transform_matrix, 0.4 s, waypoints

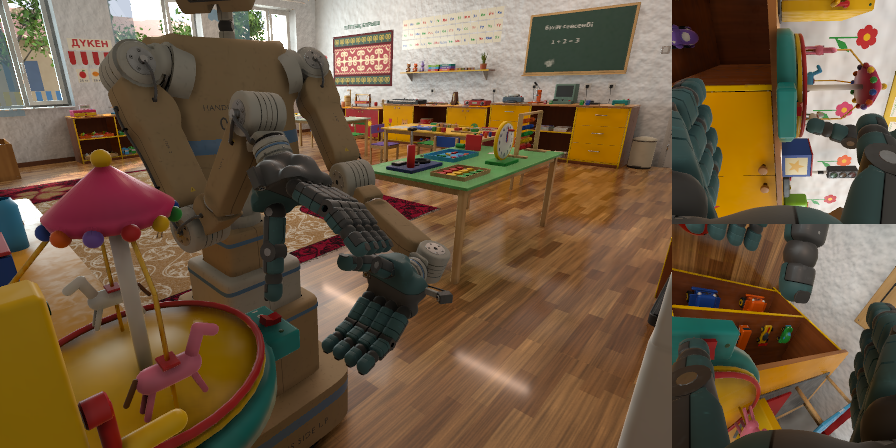R 590 -201 849, 61 -8 -79, 74 40 54, 156, tips 0 -96 181, 43 93 184, 14 93 184, -14 93 184, -43 93 184. L 582 -125 732, 5 -100 1, 0 1 100, 156, tips 0 94 181, 43 -89 184, 14 -89 184, -14 -89 184, -43 -89 184. Camera 1003 -554 1107, -68 65 -34, 69 72 -2
right matrix: -0.273 0.743 0.612 0.590 0.913 0.399 -0.078 -0.201 -0.302 0.538 -0.787 0.849; gripper: 0.156; thumb: 0.000 -0.096 0.181; index: 0.043 0.093 0.184; middle: 0.014 0.093 0.184; ring: -0.014 0.093 0.184; little: -0.043 0.093 0.184
left matrix: 0.999 -0.004 0.050 0.582 0.050 0.010 -0.999 -0.125 0.003 1.000 0.010 0.732; gripper: 0.156; thumb: 0.000 0.094 0.181; index: 0.043 -0.089 0.184; middle: 0.014 -0.089 0.184; ring: -0.014 -0.089 0.184; little: -0.043 -0.089 0.184

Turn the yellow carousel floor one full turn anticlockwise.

right matrix: -0.296 0.739 0.605 0.614 0.923 0.383 -0.017 -0.183 -0.244 0.554 -0.796 0.805; thumb: 0.000 -0.097 0.180
left matrix: 0.999 -0.005 0.047 0.583 0.048 0.015 -0.999 -0.089 0.004 1.000 0.015 0.733; thumb: 0.000 0.097 0.180; index: 0.043 -0.093 0.184; middle: 0.014 -0.093 0.184; ring: -0.014 -0.093 0.184; little: -0.043 -0.093 0.184
